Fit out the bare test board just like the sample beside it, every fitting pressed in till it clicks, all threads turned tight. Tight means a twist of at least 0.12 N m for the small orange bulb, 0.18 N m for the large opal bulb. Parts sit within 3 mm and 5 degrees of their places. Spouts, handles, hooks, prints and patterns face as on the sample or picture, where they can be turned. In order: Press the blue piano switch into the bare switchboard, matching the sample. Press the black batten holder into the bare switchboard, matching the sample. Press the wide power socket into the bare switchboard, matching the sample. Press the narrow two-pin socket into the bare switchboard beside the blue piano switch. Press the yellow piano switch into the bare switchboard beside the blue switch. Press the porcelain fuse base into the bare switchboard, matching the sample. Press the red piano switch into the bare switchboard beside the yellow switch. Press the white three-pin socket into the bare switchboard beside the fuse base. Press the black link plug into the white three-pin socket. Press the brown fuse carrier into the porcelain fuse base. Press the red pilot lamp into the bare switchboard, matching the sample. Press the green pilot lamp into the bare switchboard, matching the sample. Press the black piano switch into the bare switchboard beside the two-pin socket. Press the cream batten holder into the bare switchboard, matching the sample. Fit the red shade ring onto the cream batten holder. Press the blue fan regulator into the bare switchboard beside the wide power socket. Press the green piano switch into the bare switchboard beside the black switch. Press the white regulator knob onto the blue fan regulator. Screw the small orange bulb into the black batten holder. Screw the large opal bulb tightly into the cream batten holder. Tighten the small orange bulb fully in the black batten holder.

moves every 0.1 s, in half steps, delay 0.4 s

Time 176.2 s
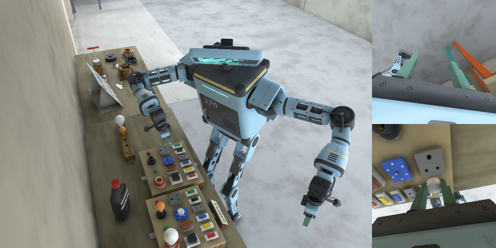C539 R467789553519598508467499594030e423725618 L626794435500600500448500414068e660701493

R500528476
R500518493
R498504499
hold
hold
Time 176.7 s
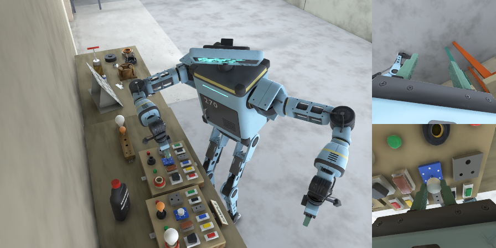C539 R468794536520598507467500594030e427728603 L626794435500600500448500414068e660701493

R500508500
R499516502
R499520502
R500518500
R501518498
R500520500
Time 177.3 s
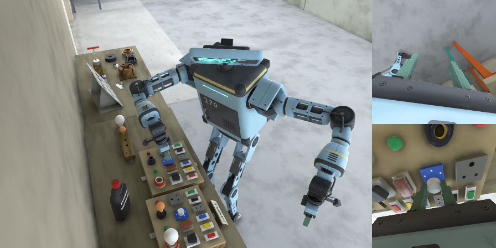C539 R467796536519598507467500594030e428729603 L626794435500600500448500414068e660701493

R500520500
R499526502
R499528502
hold
hold
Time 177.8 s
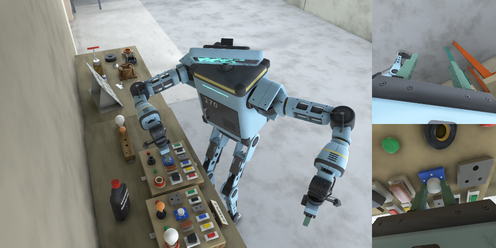C539 R468799536520598507467500594030e428731603 L626794435500600500448500414068e660700493

hold
R499510502500500500510
R499500502500500500506
R499490502
R503472500
R510470503
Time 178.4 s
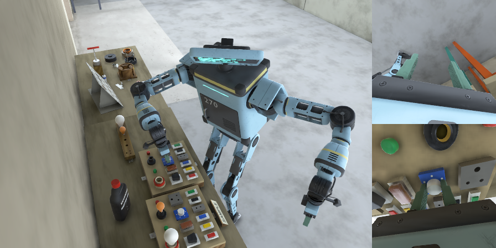C539 R468800536520598507467500594030e428731603 L626794435500600500448500414068e660701493

R517476507
R513486506
hold
hold
R500502500502500501477
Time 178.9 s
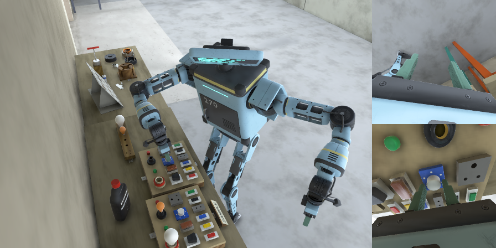C539 R469795537520598506467500594036e428729603 L626794435500600500448500414068e661700493

hold
R500500500500500500500
R500500500
R500502500
R500508500
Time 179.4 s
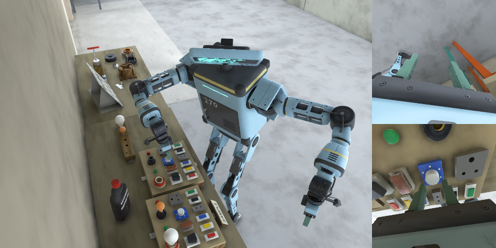C539 R470794537519598507467500594015e428729603 L626794435500600500448500414068e660701493

R500514500
R500520500
R500522500
R502530501
R502536501
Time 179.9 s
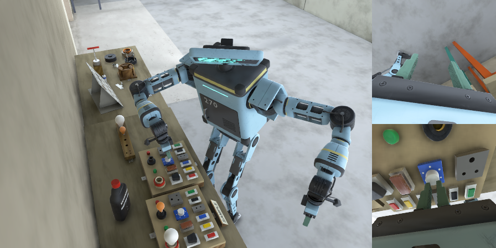C539 R470795537519598507467500594013e428730603 L626794435500600500448500414068e661701493

R502538501
hold
hold
R493504507501498498500
R483472517500496500500
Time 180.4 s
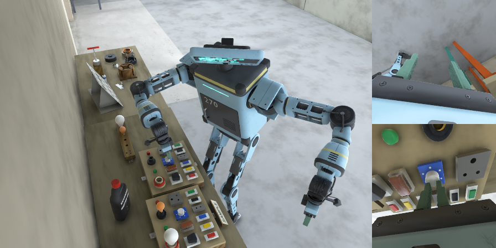C539 R470796537519598506467500594013e428730603 L626794436500600500448500414068e660701493

R459454537499494502500
R440452553498490503538
R428470567498488503500e478468580
R424480569497488505500
R423486568498488506500
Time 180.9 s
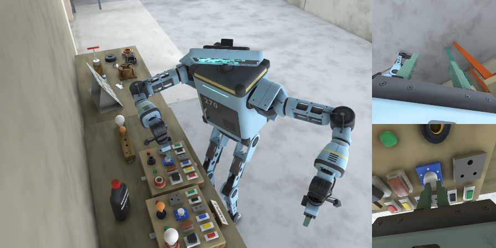C539 R467792539518598507465500594013e425727608 L626794435500600500448500414068e661701493

R421490569499488504500
R421492569499488504500
R423494570498486506500
R421498569498486506500
R421500569497488505500
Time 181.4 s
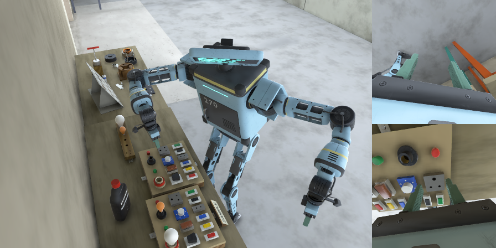C539 R445785559513599506454500589051e421721630 L626794435500600500448500414068e661700493

R423504570497488505500
R423506570498488506500e515488565
R421510569499488504500e515486555
R421510569497486505500
R421514569497486505500
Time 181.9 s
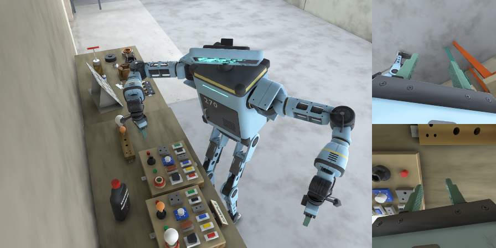C539 R426784576508600504445501584051e424719652 L626794435500600500448500414068e661700493

R425516567497488505500
R432522562498490503500
R439526555498490503500
R456528538499492504500
R475526521
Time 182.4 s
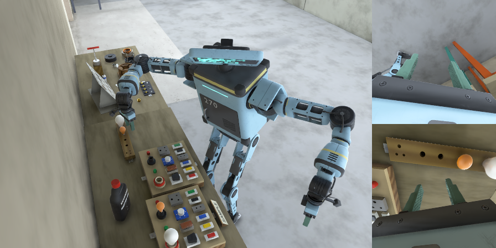C539 R405787595503600502435501576051e429717666 L626794435500600500448500414068e661701493

R490516507499498502500
hold
hold
hold
R500510500
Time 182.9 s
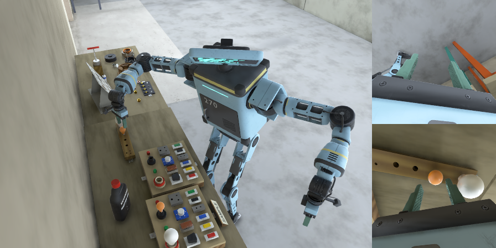C539 R393794605501600500430500572051e430718669 L626794435500600500448500414068e660701493

R497520500
R497528500
R500532500
R502534501
R500532500
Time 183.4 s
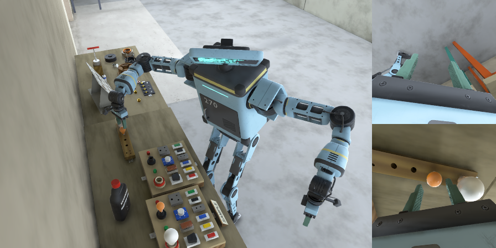C539 R393796605501600500430500572051e430718669 L626794435500600500448500414068e660701493

R500526500
R500520500
R500510500
hold
hold
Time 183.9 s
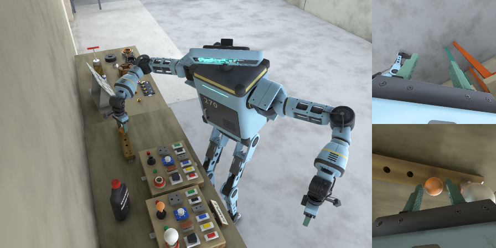C539 R393804605501600500430500572051e430721667 L626794435500600500448500414068e660701493

R500500500500500500481
hold
hold
hold
hold
R500500500500500500495
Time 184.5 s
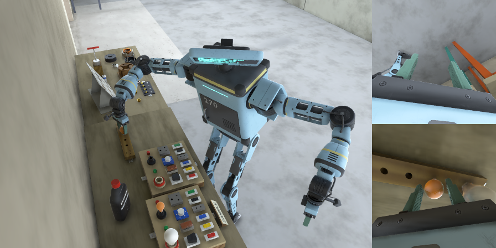C539 R393805605501600500430500572037e429721666 L626794435500600500448500414068e660701493

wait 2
R500480500
R503458495
R515440479500494500500
R532434459501486498500
R546444439501478498500e489486477
R556460424500474500500e482490460
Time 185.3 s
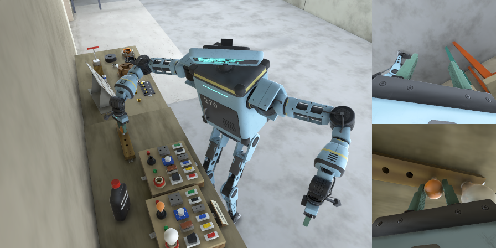C539 R393801605501600500430500572037e430720667 L626794435500600500448500414068e660701493

R559474417500472500500
R562484416500472500500
R562486416500472500500
R563486415498472499500
R563486415498472499500
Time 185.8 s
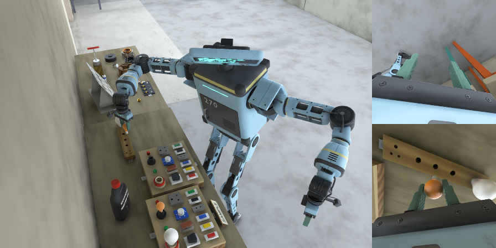C539 R407788586501600501416500554037e427718661 L626794435500600500448500414068e660701493

R563486415500470500500e487496422
R561486418500472500500
R562486416500472500500
R563488417498472499500
R562486416498472499500
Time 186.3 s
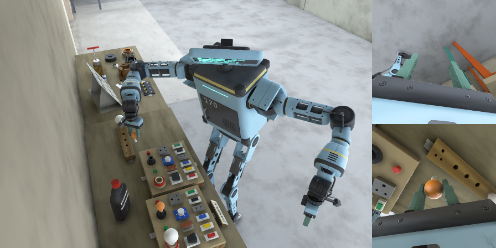C539 R424784564500600501405500530037e422718642 L626794435500600500448500414068e660701493

R557492423500474500500
R553498429500476500500
R539508449498482499500e511500444
R524514470498488499500
R509510487
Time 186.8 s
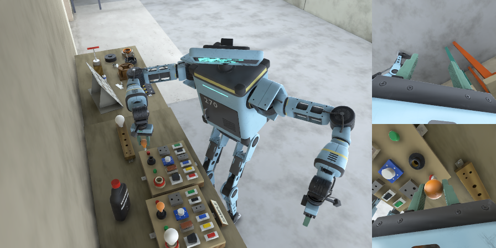C539 R440781542500600501400500505037e422719619 L626794435500600500448500414068e660701493

hold
hold
hold
R500508500
R500518500
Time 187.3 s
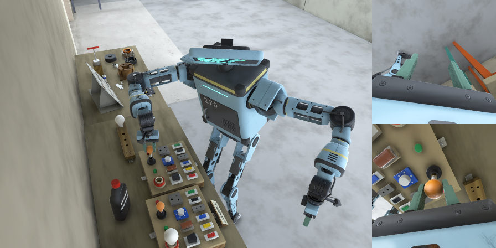C539 R444783536501600500400501498037e424719610 L626794435500600500448500414068e660701493

R500522500
R498522499
R498520499
R500518500
R502510501
hold
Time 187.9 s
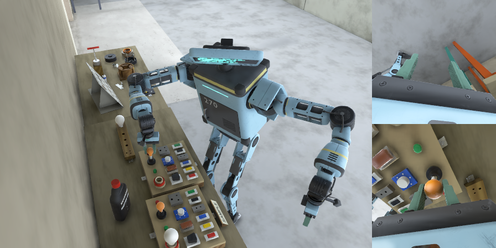C539 R444788536501600500400501498037e424721610 L626794435500600500448500414068e660701493

R499508502502500501500
hold
hold
R499508502500534500500
R499508502500570500500
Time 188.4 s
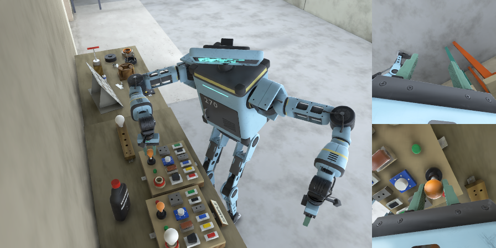C539 R444789536500600500400500498037e424722610 L626794435500600500448500414068e660701493

R500508500500592500500
R499508502500602500500
R499508502500606500500
R499508502500608500500
R499508502500608500500e500504503
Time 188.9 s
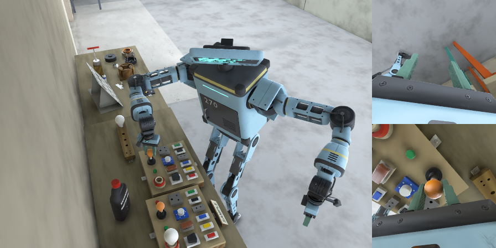C539 R444789536500600500408500539037e424723610 L626794435500600500448500414068e660701493

R499508502500608500500
R499506502500608500500
R499506502498608499500
R498506503498608499500
R498506503499608502500
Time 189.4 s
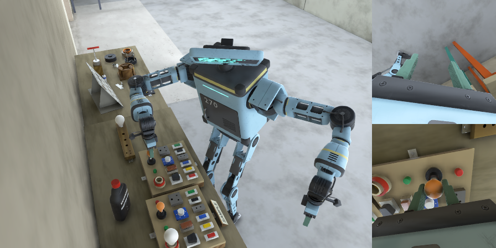C539 R445789536500600500481500598037e425725610 L626794435500600500448500414068e661700493

R498506503499608502500
R498506503500606500500
R498506503500608500500e500506503
R499506504500608500500
R499506504500608500500
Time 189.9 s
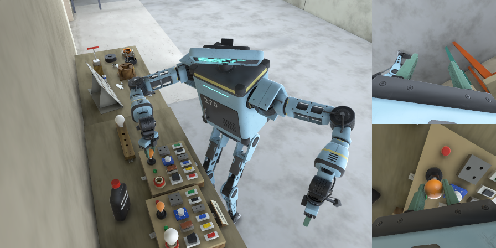C539 R444789536500600499577500563037e425728611 L626794435500600500448500414068e660701493

R499506504500608500500
R499506504500608500500
R501506506500606500500
R501506506500608500500
R501506506501606498500e502510501
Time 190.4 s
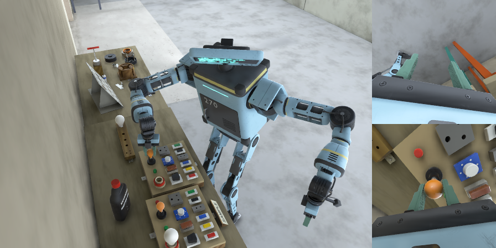C539 R444789535500600499598500479037e426730611 L626794435500600500448500414068e660701493

R502506504501606498500
R502506504501606498500
R502506504500608500500
R502506504500608500500
R502506504498608499500
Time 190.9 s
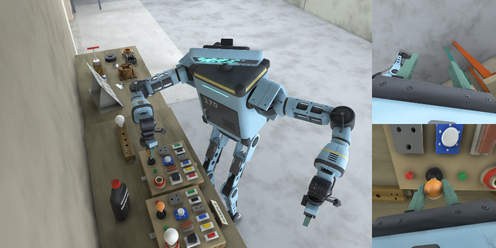C539 R444789536499600500528500404037e426733611 L626794435500600500448500414068e660701493

R503506502498604499500e502512504
R503506502500598500500
R502504501500586500500
R502504501500552500500
R502504501500520500500
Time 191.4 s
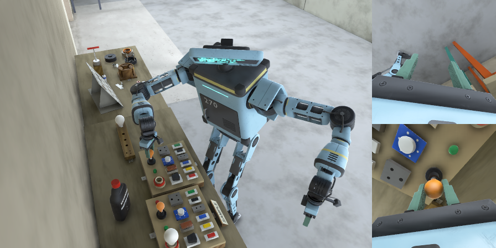C539 R444789536500600500444500417037e427737611 L626794435500600500448500414068e660701493

hold
hold
R500500500
hold
hold
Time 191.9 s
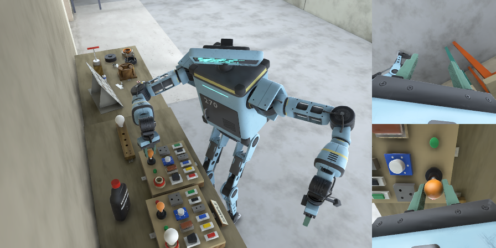C539 R444789536500600501416500446037e428738611 L626794435500600500448500414068e660701493

hold
R500500500500500500511
R500502500
R502504501
hold
R502500501500496500500
R500500500500470500500
R500500500500438500500
R500500500500414500500
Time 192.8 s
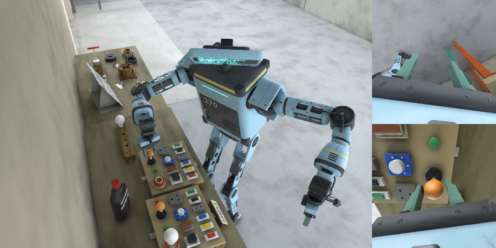C539 R444790536500600501416500446048e428739611 L626794435500600500448500414068e660701493

R500500500500400500500
R500500500500394500500
R498500499500392500500
R498500499500394500500
R499500502502394501500
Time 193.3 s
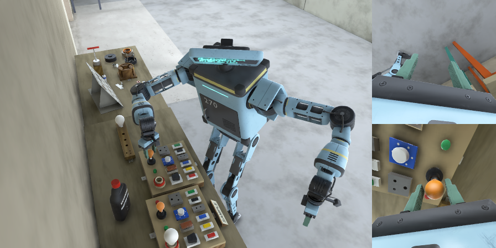C539 R444790536500600500451500413048e427737611 L626794435500600500448500414068e660701493

R499500502502392501500
R500500500501392498500
R500500500501392498500e496482499
R500500500500392500500
R500500500500392500500
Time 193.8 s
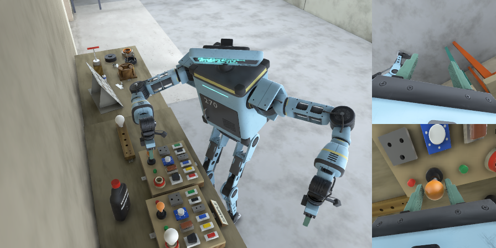C539 R444789536499600500555500417048e426733611 L626794435500600500448500414068e660701493

R500500500500392500500
R498498499500392500500
R500500500500394500500
R500500500500394500500
R500500500502392501500
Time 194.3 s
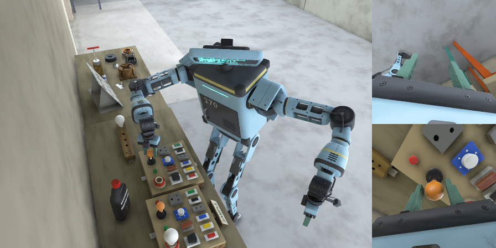C539 R444790536500600500600500502048e425730611 L626794435500600500448500414068e660701493

R501500498502394501500
R501500498500392500500e498486496
R500500500500394500500
R500498500500394500500
R502500501503392500500
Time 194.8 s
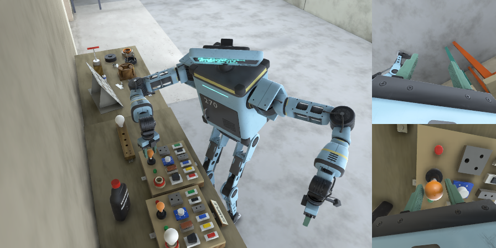C539 R444789536500600500561501579048e425728611 L626794435500600500448500414068e660701493

R500500500503392500500
R500500500500392500500
R500500500500394500500
R499500502500392500500
R500500500500394500500
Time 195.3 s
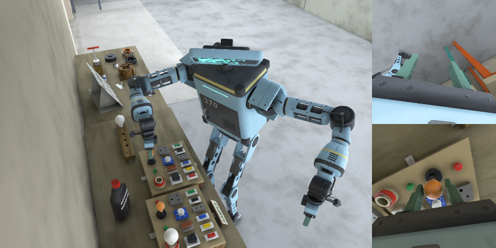C539 R444789536500600500467500594048e425725610 L626794435500600500448500414068e660701493

R500500500500400500500e500486497
R500500500502410501500
R500498500502442501500
hold
R500500500500496500500
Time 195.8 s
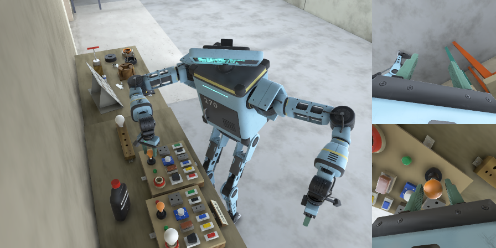C539 R444789536501600500401501516048e424723610 L626794435500600500448500414068e660701493

R500500500500500500484
R500502500
hold
hold
R500502500500502500500
